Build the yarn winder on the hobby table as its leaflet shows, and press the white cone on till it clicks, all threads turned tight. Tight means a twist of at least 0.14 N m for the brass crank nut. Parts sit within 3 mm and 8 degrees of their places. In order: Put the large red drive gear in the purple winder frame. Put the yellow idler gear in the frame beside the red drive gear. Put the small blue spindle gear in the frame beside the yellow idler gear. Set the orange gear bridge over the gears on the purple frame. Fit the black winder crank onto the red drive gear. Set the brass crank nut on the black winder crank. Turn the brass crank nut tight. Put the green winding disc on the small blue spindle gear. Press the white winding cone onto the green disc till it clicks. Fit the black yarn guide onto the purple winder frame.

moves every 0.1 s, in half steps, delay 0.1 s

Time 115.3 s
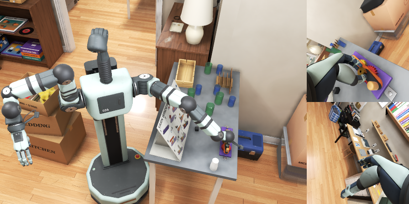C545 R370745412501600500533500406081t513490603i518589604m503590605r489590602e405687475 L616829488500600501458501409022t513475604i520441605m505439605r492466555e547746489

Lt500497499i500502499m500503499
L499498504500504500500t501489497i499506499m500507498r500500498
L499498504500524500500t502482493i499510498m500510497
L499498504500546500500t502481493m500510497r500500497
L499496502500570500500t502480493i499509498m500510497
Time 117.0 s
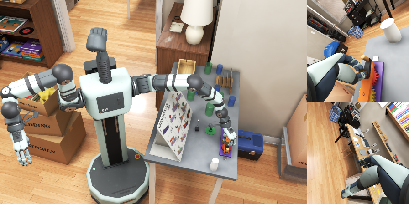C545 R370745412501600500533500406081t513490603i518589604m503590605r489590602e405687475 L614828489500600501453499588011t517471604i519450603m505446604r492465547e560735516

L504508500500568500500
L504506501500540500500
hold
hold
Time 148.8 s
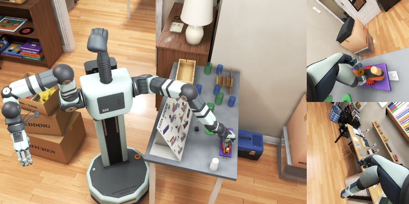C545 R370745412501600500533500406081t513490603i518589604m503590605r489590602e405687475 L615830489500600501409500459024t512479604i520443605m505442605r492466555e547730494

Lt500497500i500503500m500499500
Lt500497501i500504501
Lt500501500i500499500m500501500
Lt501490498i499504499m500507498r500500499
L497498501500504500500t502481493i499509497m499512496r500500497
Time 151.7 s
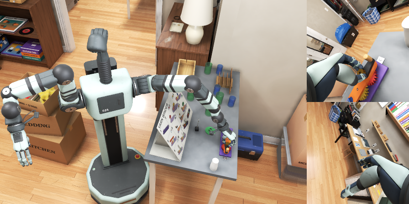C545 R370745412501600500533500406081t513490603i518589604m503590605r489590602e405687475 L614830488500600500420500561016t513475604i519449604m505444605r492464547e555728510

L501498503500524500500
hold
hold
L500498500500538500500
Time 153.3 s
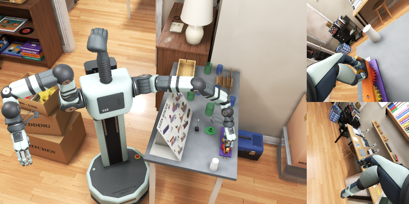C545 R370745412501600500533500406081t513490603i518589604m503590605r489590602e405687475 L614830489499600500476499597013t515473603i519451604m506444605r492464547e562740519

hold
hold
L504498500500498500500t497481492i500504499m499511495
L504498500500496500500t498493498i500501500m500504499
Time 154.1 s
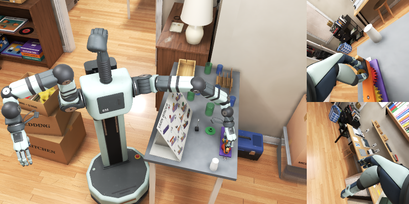C545 R370745412501600500533500406081t513490603i518589604m503590605r489590602e405687475 L614830489500600500471500596018t517477604i519449604m506444605r492464547e561737518

L502498501500424500500t498501499i499498500m500497500
L500498500500404500500t498501499i499496500m500496500
L498496499501394498500m500498500
L498496499499392497500m500501500
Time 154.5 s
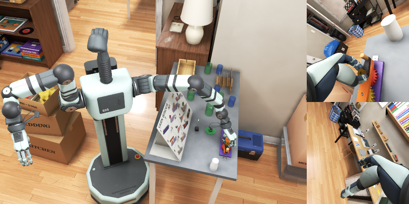C545 R370745412501600500533500406081t513490603i518589604m503590605r489590602e405687475 L615830489499600500422499563024t514479604i519445604m506440605r492464547e554727508

L498498499499394497500i500500499m500501500
L499498502500396500500i500501500
L499498502500410500500t500501500r500500501
L497498501501428498500i501499501r500501502
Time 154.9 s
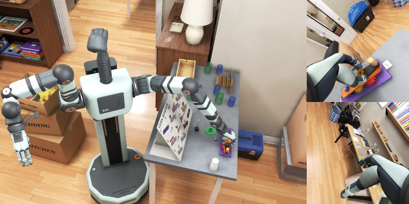C545 R370745412501600500533500406081t513490603i518589604m503590605r489590602e405687475 L615830488500600500400500493023t514479603i519445604m506441605r492464547e548727498

L497500503500458500500
hold
L497498501500498500500
L497498501
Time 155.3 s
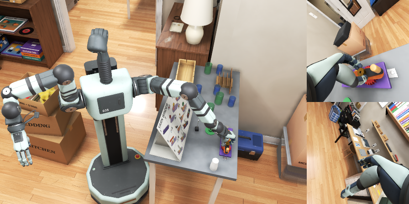C545 R370745412501600500533500406081t513490603i518589604m503590605r489590602e405687475 L615830489500600500405500468025t514480603i520444605m506441605r492465548e547729496

Lt498501501i500500501m500502500r500501507
Lt498498501i500503501m500505500
L497498503i500504500m500502500
Lt500496501i500506500m499500500
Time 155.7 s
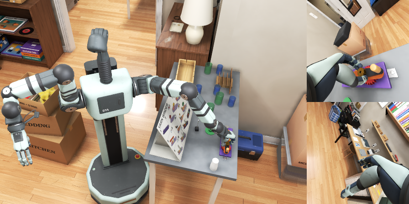C545 R370745412501600500533500406081t513490603i518589604m503590605r489590602e405687475 L615830489500600500405500468024t513479604i520444606m506442606r492466554e547729495

Lt500495500i500501499
Lt500495500m500499500
Lt500494499i499505499m500504499
Lt502484495i498513497m500510497r500500498
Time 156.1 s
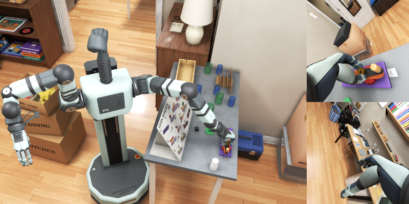C545 R370745412501600500533500406081t513490603i518589604m503590605r489590602e405687475 L615830489500600500405500468021t513476605i520444606m505441606r492466555e547729496

L497498501500506500500t502480492i498515495m500513495
L497498501500532500500t502479491i498515494r500500497
L497498501500554500500t502480492i498514495m500510496
L497498503500542500500t502477491i497514495m499511496r500500498
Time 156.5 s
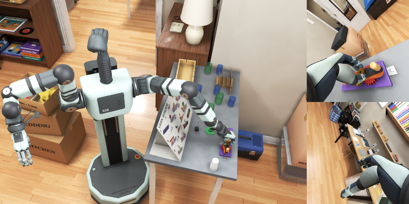C545 R371745412501600500533500406081t513490603i518589604m503590605r489590602e405687475 L615830489500600500401500488016t514474604i521448605m505443605r492466553e548727498

L497496503t501475489i497514495m499513495r500500498e500498500
Lt500473488i497515494m500514494r500500498
Lr500500498
L497496503501504498500t499477490i497514495m500512495r500500498
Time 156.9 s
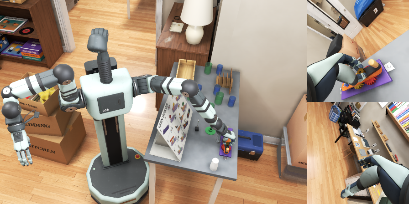C545 R370745412501600500533500406081t513490603i518589604m503590605r489590602e405687475 L615830489500600500400500495015t515474604i521448605m505443605r492466550e548726498

L497498503500518500500t499475489m499513495r500499498
L499498504500530500500t499474488i497515494m499514494r500499498
L499496504500524500500
Lr500499499
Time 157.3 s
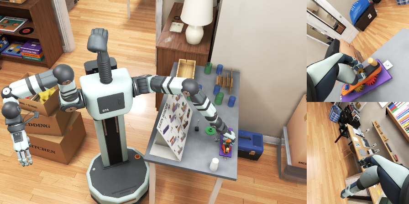C545 R370745412501600500533500406081t513490603i518589604m503590605r489590602e405687475 L615830489500600500400500510015t516473604i520448605m504444605r492465548e549725500

hold
hold
L499496504500518500500t496474488r500499499
L499496504500534500500
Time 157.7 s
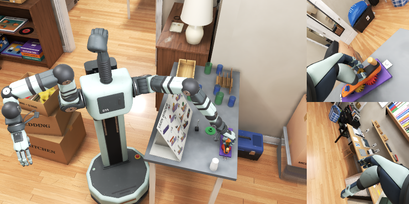C545 R370745412501600500533500406081t513490603i518589604m503590605r489590602e405687475 L615830488500600500401500515014t517473604i521448605m504444605r492464547e549725501

L499496504500526500500
Lt495475488i497512495
Li498509497m501514494
hold
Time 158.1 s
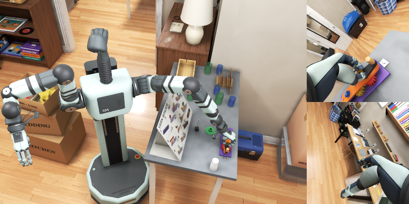C545 R370745412501600500533500406081t513490603i518589604m503590605r489590602e405687475 L615830488500600500403500526012t515472603i520452604m504444605r492463547e550725503

Lt497481493i499507498m500511496
Lt498493498i499502499m500504499
L501498509500496500500t500501500i500500499m499500500
Li500499500m500499500
L499498508502488501500
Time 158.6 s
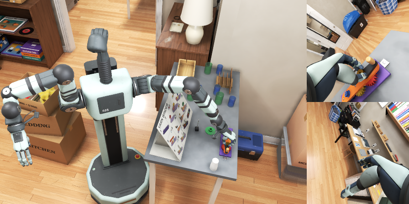C545 R370745412501600500533500406081t513490603i518589604m503590605r489590602e405687475 L615830488500600500403500525016t516475604i520450604m504443605r492463547e550725503

L499498508502456501500t499500500i499499500m500499500
L500500506500422500500t499502499i499498499m499497499
L498500506501400498500t499503499i499497499m499496499
L496498505501400498500t499503499i499498499m499497500
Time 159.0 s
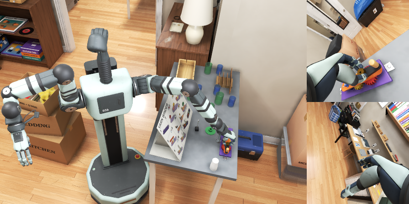C545 R370745412501600500533500406081t513490603i518589604m503590605r489590602e405687475 L615830489499600500403499477022t515477603i520446604m504440604r492463547e547728497

L494498504501436498500m500500501
L496498500498476499500t500500501i499501499m500502500
L497498503500496500500t500499500i499503499m500503500
hold
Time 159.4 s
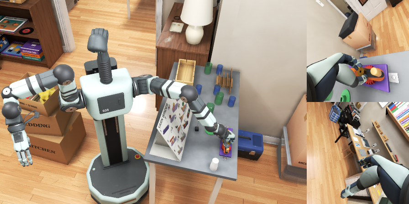C545 R371745412501600500533500406081t513490603i518589604m503590605r489590602e405687475 L615830489500600500413500450024t515478604i520444604m503440605r492463547e547731494

Li499504500
L496498500t497502501i500497501m502500500r500503509
Lt497499501i500496501m502504500
L495498502
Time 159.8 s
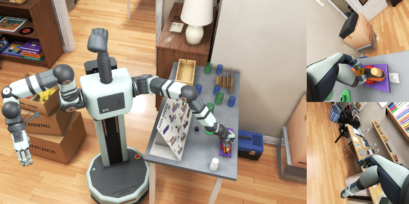C545 R370745412501600500533500406081t513490603i518589604m503590605r489590602e405687475 L615830489500600501413500450025t513479604i520441605m505441605r492466553e546731493

Lt499497500m501502500
Lt500496500m500499500
hold
Li500501500m500503499
L497498501t501491497i500505499m500508497r500500498
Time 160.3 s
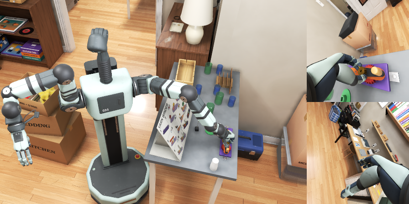C545 R370745412501600500533500406081t513490603i518589604m503590605r489590602e405687475 L615830489500600501413500450023t512476604i520440605m505441605r492466555e546731493

L497498501500506500500t501489496i500507499m500509497
L499498502500532500500t501489496r500500497
L499498502500554500500t502486496i499508499m499510497
L497496501500542500500t502482494i499508498m499511496r500500498
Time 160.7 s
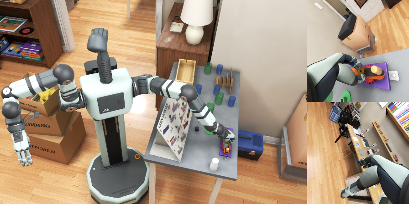C545 R370745412501600500533500406081t513490603i518589604m503590605r489590602e405687475 L615830489500600501407500464019t513475604i520442605m505443605r492466553e547728496

Lt500481493i499508497r500500498
Lt499480493i499510497m500511496r500500498
Lt499478491i498511497m500512496r500500498
L499498497498504499500t499474488i498513496m500514494r500500498
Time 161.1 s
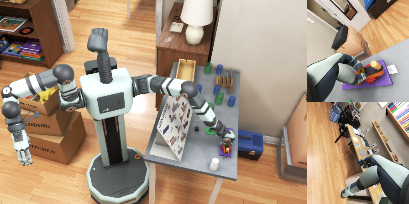C545 R370745412501600500533500406081t513490603i518589604m503590605r489590602e405687475 L615830490500600501403500476018t515474604i520443605m504444605r492466551e547728496

L500498500498518499500r500499498
L500498500500530500500r500499498
L500498500500524500500
hold
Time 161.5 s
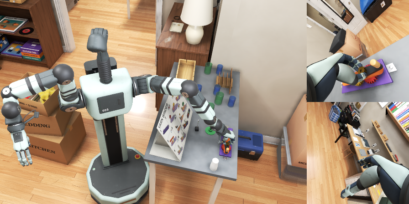C545 R370745412501600500533500406081t513490603i518589604m503590605r489590602e405687475 L614830490500600501401500489017t516473604i520443605m503445605r492465548e548726498

Lt496475488r500499499
hold
L501496498500504500500
L501496498500520500500t495475488r500499499
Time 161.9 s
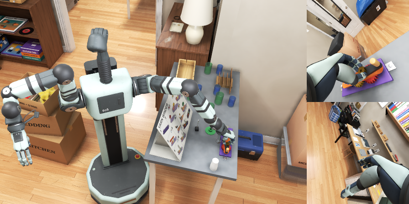C545 R370745412501600500533500406081t513490603i518589604m503590605r489590602e405687475 L615830490500600501400500491017t517473604i520443605m503445605r492464547e548726499

L501498498498532499500
L501498498498524499500
Lt493474488
L500496496500504500500
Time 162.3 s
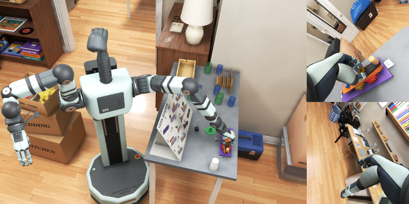C545 R370745412501600500533500406081t513490603i518589604m503590605r489590602e405687475 L615830490500600501400500506017t517473603i520443605m503446605r492464546e549725501

hold
hold
L501498498498520499500
L501498498498534499500t493474488m502513494
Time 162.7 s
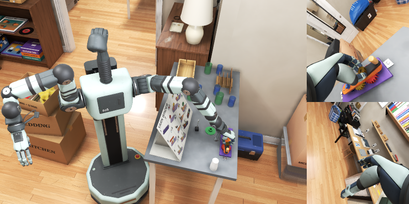C545 R370745412501600500533500406081t513490603i518589604m503590605r489590602e405687475 L615830490500600501400500508017t515473604i520443605m503445605r492464546e549725501

L501496498498526499500
hold
L500496496500504500500t492474488
hold
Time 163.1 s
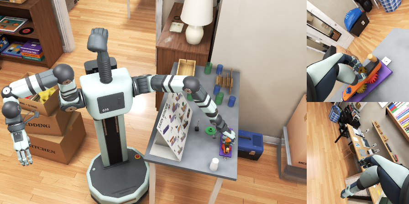C545 R370745412501600500533500406081t513490603i518589604m503590605r489590602e405687475 L615830490500600501402500522017t515474604i520443605m504445605r492464546e550725503

Lt497480492i499510497m500509496
Lt509499501i500502500m500501500
Lt508517507i500496501m499495502
Li500495501
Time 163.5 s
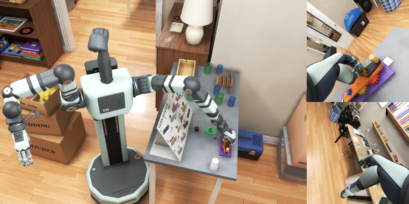C545 R371745412501600500533500406081t513490603i518589604m503590605r489590602e405687475 L616830490501600501403500523000t503458597i520446604m505449604r492464546e550725503

Lt508516506m499496501
Lt510511504i500497500m500497500
Lt511510503i500496500m500496500
Lt509517502i500492500m500492500r500501503
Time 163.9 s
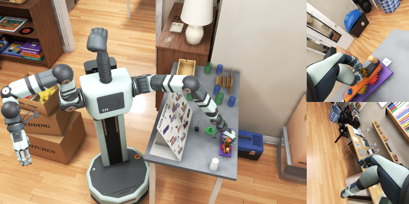C545 R370745412501600500533500406081t513490603i518589604m503590605r489590602e405687475 L615829489501600501403501523016t509471602i520441605m504444605r492464546e550725503

Lt509520502m501493500r500502505
Lt507520501i500496500r500502506
Lt499506500r500502505
Lt496498500i500501500r500501504
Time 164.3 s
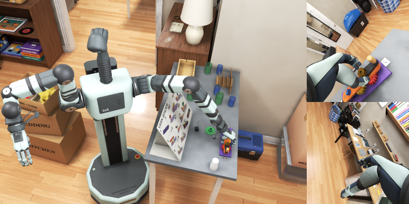C545 R371745412501600500533500406081t513490603i518589604m503590605r489590602e405687475 L615830489500600501403500523042t517490604i520434605m505436605r492466552e550725503

Lt496495500i500502500
Lr500500502
Lt499498500
L499496502
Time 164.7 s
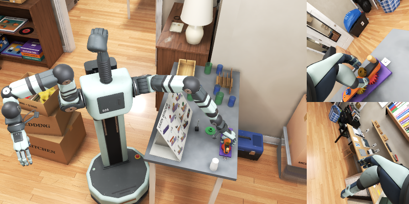C545 R370745412501600500533500406081t513490603i518589604m503590605r489590602e405687475 L615830489500600501403500523038t513486604i520436605m505436605r492467555e550725503

L497492501
L497486501
L497478501
L497470503
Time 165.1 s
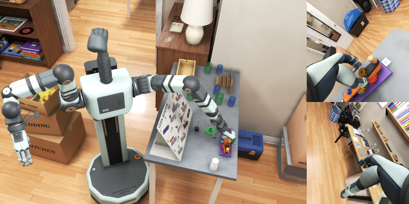C545 R370745412501600500533500406081t513490603i518589604m503590605r489590602e405687475 L615828489500600501403500523037t513486604i520436605m505436605r492467555e549723504

L495462509500494500500
L491452529500476500500
L484446549498458499500e469456497
L471456568498446499500
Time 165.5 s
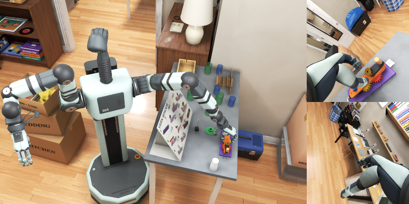C545 R371745412501600500533500406081t513490603i518589604m503590605r489590602e405687475 L614820493500600500401500512037t513486604i520436605m505436605r492467555e545715504

L463472578500442500500
L457490582500442500500
L453504581500442500500
L454522577500442500500
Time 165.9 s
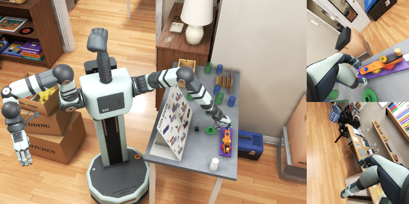C545 R370745412501600500533500406081t513490603i518589604m503590605r489590602e405687475 L606815509500600500405500470037t513486604i520436605m505436605r492467555e541710505

L458538572500442500500
L467552560500446500500
L477558545500454500500
L487548529500472500500
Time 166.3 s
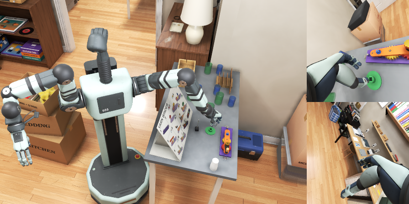C545 R370745412501600500533500406081t513490603i518589604m503590605r489590602e405687475 L598824523500600500424500435037t513486604i520436605m505436605r492467555e546717503

L494532515
L497514503500498500500
hold
hold
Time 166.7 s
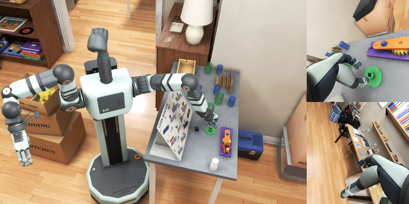C545 R370745412501600500533500406081t513490603i518589604m503590605r489590602e405687475 L597830526500600500430500428037t513486604i520436605m505436605r492467555e548721503

L499498502
L499500502
L497512501
L498524499
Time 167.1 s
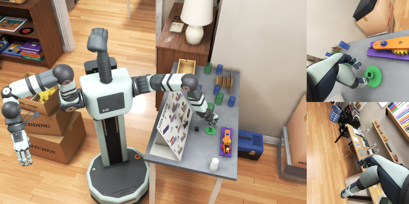C545 R370745412501600500533500406081t513490603i518589604m503590605r489590602e405687475 L597831526500600500430500429037t513486604i520436605m505436605r492467555e548721503

L498536499
L496542499498500499500
L496538500
L497526501
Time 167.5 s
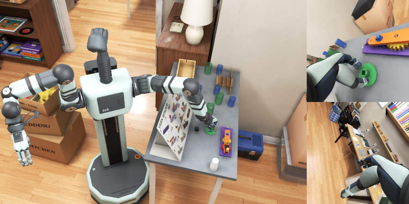C545 R370745412501600500533500406081t513490603i518589604m503590605r489590602e405687475 L597839525500600500430500428037t513486604i520436605m505436605r492467555e551728501

L497512501
hold
hold
Lt500499500i500501500m500501500
Lt500496500i500504500m500505500
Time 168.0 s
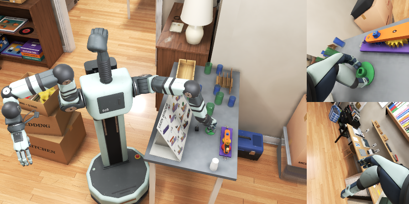C545 R370745412501600500533500406081t513490603i518589604m503590605r489590602e405687475 L597841525500600500430500428037t513486604i520436605m505436605r492467555e551730501

hold
Lt499496500i500504500m500505500
Lt499497500i500504500m500505500
Lt500497500m500505500
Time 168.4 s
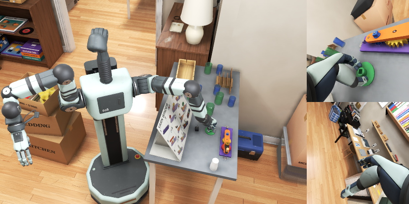C545 R370745412501600500533500406081t513490603i518589604m503590605r489590602e405687475 L597841525500600500430500428027t512481604i520441605m505442605r492467555e551730501

Lt500497500i500504500m500505500
Lt500496500i500504500m500505500
Lt500499500m501500500
Lt500501500i500504500m500499500
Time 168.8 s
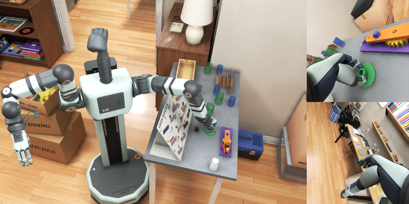C545 R370745412501600500533500406081t513490603i518589604m503590605r489590602e405687475 L597841525500600500430500428021t513480604i520446605m505446606r492467555e551730501

Li500504500
Lt500499500i500500501m500501500
Lt501491498i500501499m500504498r500500499
Lt501485497i499503499m500507498r500500497
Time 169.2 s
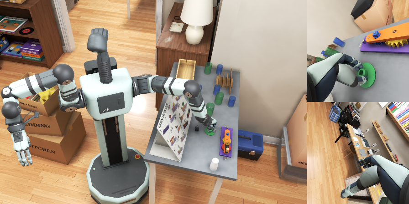C545 R370745412501600500533500406081t513490603i518589604m503590605r489590602e405687475 L597841525500600500430500429021t513480604i520447606m505446605r492467555e551730501

Lt501488497m500505498
L499494502t501488497i499505498m500506498
L499488502t501487497i499507498m500508497r500500498
L497476501r500500498
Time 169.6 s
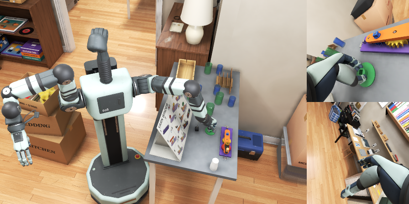C545 R370745412501600500533500406081t513490603i518589604m503590605r489590602e405687475 L597840525500600500430500429019t513478604i520447605m506446605r492466552e551729501

L497468501r500500498
L497466501r500500498
L497470501
L497480501t501486496r500499498
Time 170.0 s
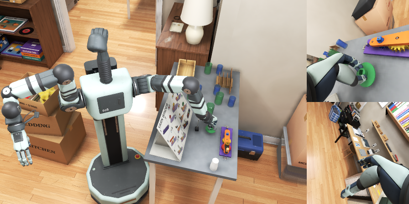C545 R370745412501600500533500406081t513490603i518589604m503590605r489590602e405687475 L597834525500600500430500429019t513478604i520447605m506446605r492466550e549723502

hold
hold
Lr500499499
L502498501
L510488495
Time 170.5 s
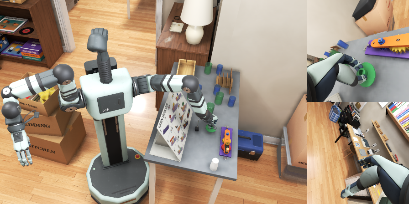C545 R370745412501600500533500406081t513490603i518589604m503590605r489590602e405687475 L597833525500600500430500429019t513478604i520447605m506446605r492465548e549723502

L521476491500502500500r500499499
L539460482500508500500
L554448475500516500500
L567450469502526501500
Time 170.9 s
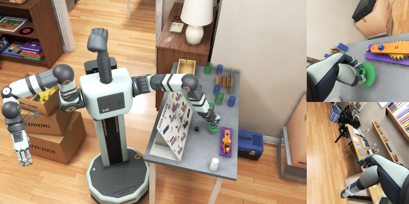C545 R370745412501600500533500406081t513490603i518589604m503590605r489590602e405687475 L604827522500600500427500431019t513478604i520447605m506446605r492464547e547719504

L571464464501534503500
L568488461502528501500
L559510462500514500500
L537522475
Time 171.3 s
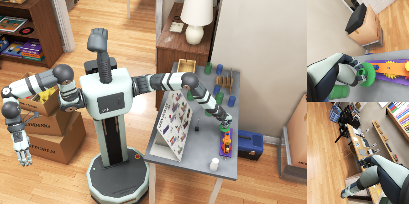C545 R370745412501600500533500406081t513490603i518589604m503590605r489590602e405687475 L618822514499600501415500447019t513478604i520447605m506446605r492464547e550723503

L514522490t501485496m499508497
Lt501484495i499507497
L497500503
hold
